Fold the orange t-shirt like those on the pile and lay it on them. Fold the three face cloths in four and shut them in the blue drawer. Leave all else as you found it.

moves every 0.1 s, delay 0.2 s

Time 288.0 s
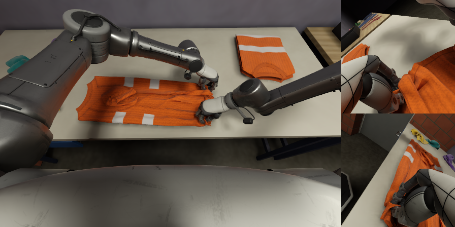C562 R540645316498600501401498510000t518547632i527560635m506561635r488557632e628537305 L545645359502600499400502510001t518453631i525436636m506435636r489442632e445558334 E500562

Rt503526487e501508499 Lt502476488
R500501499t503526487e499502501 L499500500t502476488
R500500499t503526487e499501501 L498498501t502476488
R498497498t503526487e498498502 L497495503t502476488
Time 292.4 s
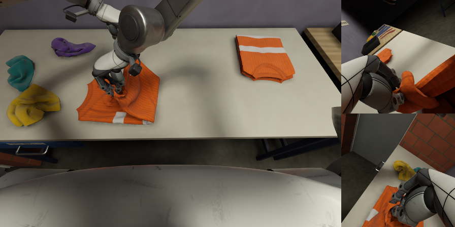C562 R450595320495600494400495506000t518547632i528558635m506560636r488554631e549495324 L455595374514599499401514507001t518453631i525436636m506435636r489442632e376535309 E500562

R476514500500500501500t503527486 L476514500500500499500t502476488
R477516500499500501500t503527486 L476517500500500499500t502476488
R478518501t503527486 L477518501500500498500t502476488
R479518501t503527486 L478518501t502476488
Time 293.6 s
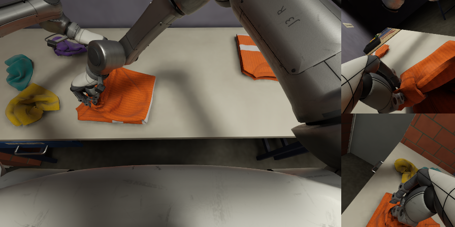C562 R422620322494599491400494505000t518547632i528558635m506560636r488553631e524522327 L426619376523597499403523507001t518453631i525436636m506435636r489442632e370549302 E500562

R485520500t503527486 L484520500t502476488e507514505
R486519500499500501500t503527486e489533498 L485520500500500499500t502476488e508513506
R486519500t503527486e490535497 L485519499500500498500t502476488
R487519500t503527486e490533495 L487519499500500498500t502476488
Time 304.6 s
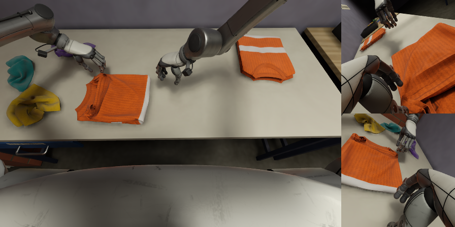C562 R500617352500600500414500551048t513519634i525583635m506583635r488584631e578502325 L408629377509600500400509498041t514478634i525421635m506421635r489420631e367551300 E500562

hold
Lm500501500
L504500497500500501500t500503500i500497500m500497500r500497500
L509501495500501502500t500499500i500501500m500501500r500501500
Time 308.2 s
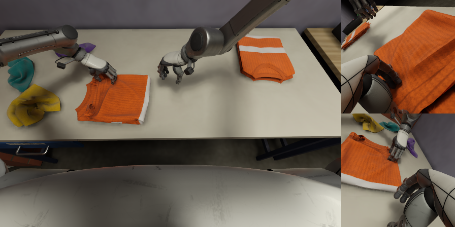C562 R500617352500600500414500551048t513519634i525583635m506583635r488584631e578502326 L415644373498600501400498507056t513486634i524413635m507413635r489416631e370556302 E500562

L498500498t499506499i501493500m500494500r500495500
L498500499t499506499i501493500m500493500r500495500
L498500499500500500500t499506499i500494499m500494500r500495500
L498500499t499506500i500494500m500494500r500496500
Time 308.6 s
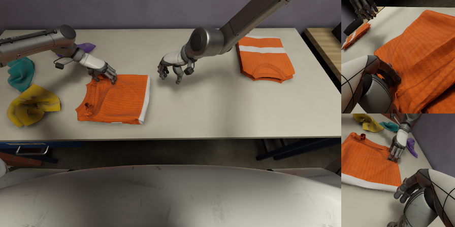C562 R500617352500600500414500551048t513519634i525583635m506583635r488584631e578502325 L414644373499600501400499507071t512492633i525405635m507405635r489409631e369557301 E500562

L498499499500500499500t499506500i500494500m500494500r500495500
L498499499t499505500i500495500
L498500499i500494499m500495500r500495500
L498500499t500499501
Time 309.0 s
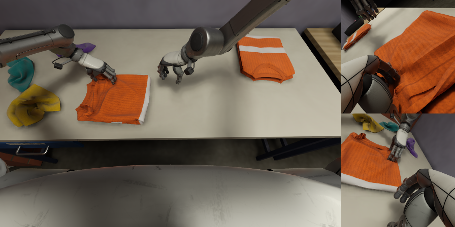C562 R500617352500600500414500551048t513519634i525583635m506583635r488584631e578502325 L413644373500600500400500507083t511499633i525400635m507400635r489404631e369557301 E500562

L498499499500500500500t500500501i500495500m500495500r500495500
L498499499
L498499499t500502500i500497500m499496500r500496500
L498499499500500500500t500502500r500497500
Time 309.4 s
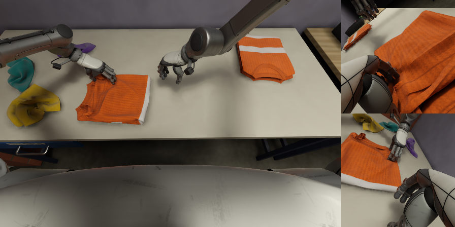C562 R500617352500600500414500551048t513519634i525583635m506583635r488584631e578502325 L411644373500600500400500507089t510499634i525394635m507395635r489399632e369558301 E500562

L498499499t499504500i501497500m500496500r500496500
L498500499500500499500i501497500m500496500
L498499499t500503500r500497500
L498499499t500503500i500497500m500497500r500496500
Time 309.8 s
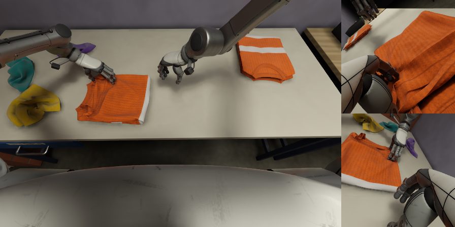C562 R500617352500600500414500551048t513519634i525583635m506583635r488584631e578502325 L410644373501600500400501507096t510503634i525391635m506391635r489394632e369558300 E500562

L498499499t500503500m500497500
L498499499500500500500t499504499i500497499m500496500r500496500
L498499499
hold
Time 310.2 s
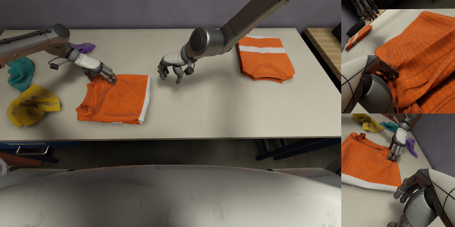C562 R500617352500600500414500551048t513519634i525583635m506583635r488584631e578502325 L409644373502600500400502507104t509507634i525388635m506387635r489390632e369558300 E500562

hold
Li499502501m500501500
Li499504502m500501501
Li499506502m500502501
Li500506502
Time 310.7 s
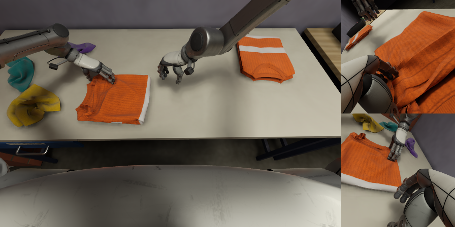C562 R500617352500600500414500551048t513519634i525583635m506583635r488584631e578502325 L408644373502600500400502507104t509509633i525387634m506386635r489389632e369558300 E500562

L502499499i500505501m500502500
hold
L502499499m500502500
Li500502501
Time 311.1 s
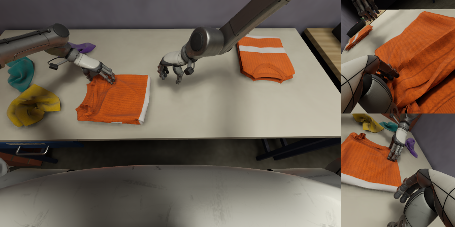C562 R500617352500600500414500551048t513519634i525583635m506583635r488584631e578502325 L409644373502600500400502507102t509509633i524393636m506388636r489389632e369558300 E500562

hold
hold
L500496499
L499493499i501500500
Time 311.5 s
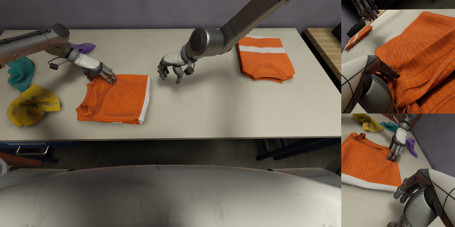C562 R500617352500600500414500551048t513519634i525583635m506583635r488584631e578502325 L409644373502600500400502507102t509509633i524394637m506389636r489389632e369558300 E500562

L499490499i500499500e501494503
L499488499i500497499
L500487499i500496499
L501486499t500497501m500501500r500501500
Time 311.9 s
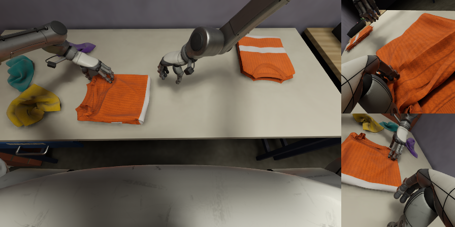C562 R500617352500600500414500551048t513519634i525583635m506583635r488584631e578502325 L408641373502600500400502507102t509509633i525393636m506389636r489389632e368555300 E500562

L501487498t500496501m500499500r500503500
L501488496500500501500t500491502i500503501m500501500r500505500
L503489491t500499500i500499500r500500499
L506489486500500502500t500498500i500502500m500504500r500502500
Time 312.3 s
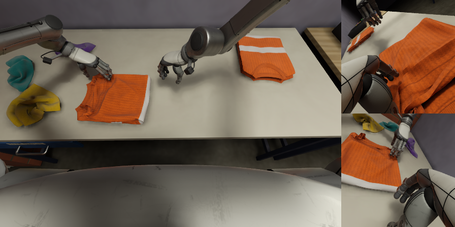C562 R500617352500600500414500551048t513519634i525583635m506583635r488584631e578502325 L408635372501600500400501507096t510503635i525391636m506390636r489393632e367552299 E500562

L507489480500500502500t500499499i500504499m500507500r500504500
L508489476500500502500t501496499i500507499m500510499r500507500
L510490472500500502500t501494500i500506499m500511500r500509500e489485485
L511490471i500506499m500504500r500505500e490484486
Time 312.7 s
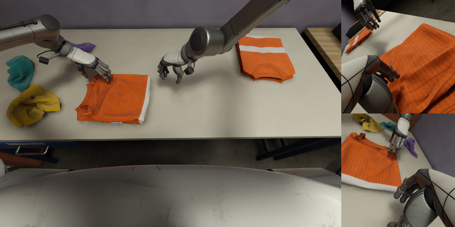C562 R500617352500600500414500551048t513519634i525583635m506583635r488584631e579502325 L410631365498600501400498507088t510501634i525397636m506397635r489396631e362547293 E500562

L509492475500500501500t501495500m500504500r500505500
L507495480i500504500m500504500r500505500
L505497489t501496500i500504500r500504500
L502498496t500496500m500501500
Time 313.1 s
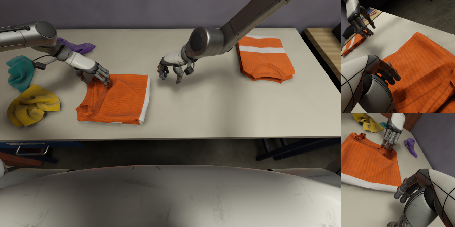C562 R500617352500600500414500551048t513519634i525583635m506583635r488584631e578502326 L414628354496600501400496507074t511495634i525404635m506405635r489405631e358542287 E500562

Lt500487500i500508500m500503500
Lt500499500i500501500m500501500
L501499498t500501500m500501500r500502500
L502499494i500498500
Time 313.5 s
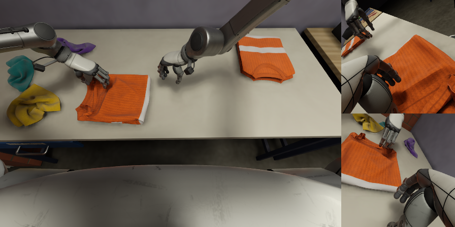C562 R500617352500600500414500551048t513519634i525583635m506583635r488584631e579502325 L414628354497600501400497507062t512487634i524410635m506407635r489406631e358541286 E500562

L503499489t500498500i500502500m500502500
L505499484i500502500m500501500r500503500
L506500481500500499500t501489500i500506500m500503500r500505500
L506501479500500498500t500499500i500502500r500503500
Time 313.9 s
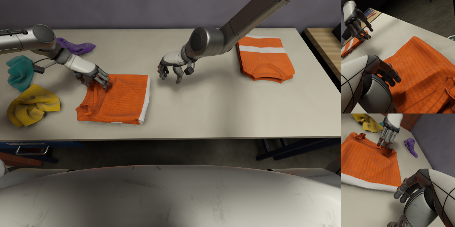C562 R500617352500600500414500551048t513519634i525583635m506583635r488584631e578502325 L415629350496600501400496507064t512489634i524409635m506408635r489408631e356541284 E500562

L506501479t500497500i500504500m500505500r500504500
L505501480500500499500t500499500i500504500m500505500r500504500
L505502482500500498500t501496500i500505500m500505500r500505500
L504503483i500505500m500505500r500505500
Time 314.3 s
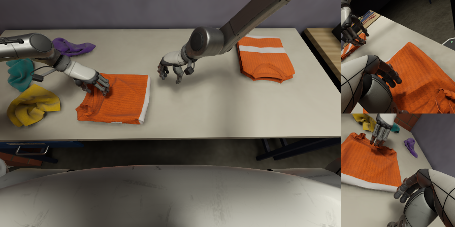C562 R501617352500600500414500551048t513519634i525583635m506583635r488584631e579502326 L417629342498600501400498507054t513484634i524414635m506413635r489413631e354539279 E500562

L504503484t500495500m500502500r500506500
L504503485499500499500t501484497i500509499m500505499
L504503487499500498500t500499500i500502500m500503500r500502500
L503503489t500499500i500504500m500505500r500503500
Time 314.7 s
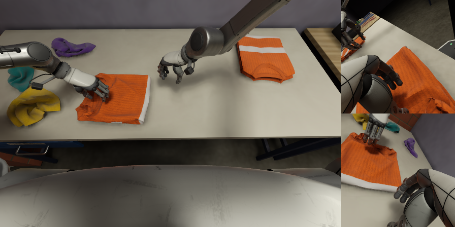C562 R501617352500600500414500551048t513519634i525583635m506583635r488584631e579502326 L418631335500600500400500507041t514477634i524420635m506418635r489420631e352539275 E500562

L502503491500500499500t500501501i500503500m500504500r500505500
L501504493500500499500m500505500r500505500
L502504495500500499500t501497500i500503500m500505500r500504500
L502504496t500496499i500502500m500501500
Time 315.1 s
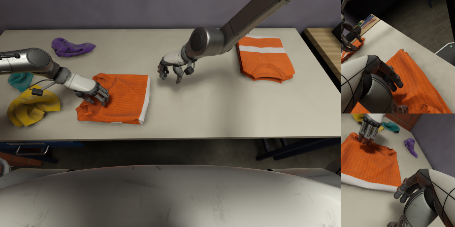C562 R501617352500600500414500551048t513519634i525583635m506583635r488584631e579502326 L419633332502600500400502507033t515474634i524425635m506424635r489425631e352539273 E500562

L501505497t501487497i500507499m500503499e502501505
L501506497t500499500i500501500m501502500r500501500
L501506498t499500500i500501500m500501500r500501500
L500507497t500494499i500504499m500503500
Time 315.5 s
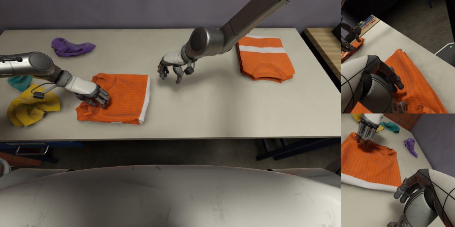C562 R501617352500600500414500551048t513519634i525583635m506583635r488584631e579502326 L419635331503600500400503507021t516466632i524431635m506427635r489427631e352539274 E500562

L500507497t500501501i500500501m500502500r500501500
L500508498t500499500i500501500m500501500
L500509499t499505502i500498501r500501500
L500509499t499500500i500501500r500504500
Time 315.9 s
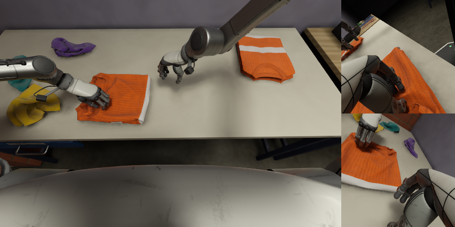C562 R501617352500600500414500551048t513519634i525583635m506583635r488584631e579502326 L419639330503600500400503507021t516467633i525431635m506429635r489428631e352541275 E500562

L501509498t500495499i500503499m500502500r500506500
L501507498t501488497i499507498m500504499r500506500
L500505499t501489497
Lt500494498
